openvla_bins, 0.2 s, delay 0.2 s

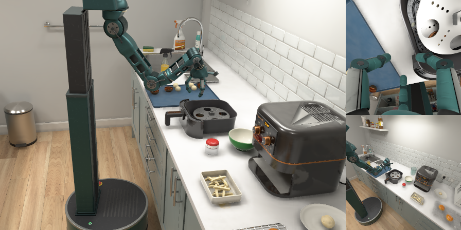R 135 -132 1974, -7 86 51, -63 35 -69, 63, tips 0 -40 152, 34 20 153, -34 20 152. Base. Camera 878, 5 -90 -44

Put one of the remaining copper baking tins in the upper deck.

111 113 157 126 122 124 108 128 128 128 128 128 128 128 128 128 128 128 128
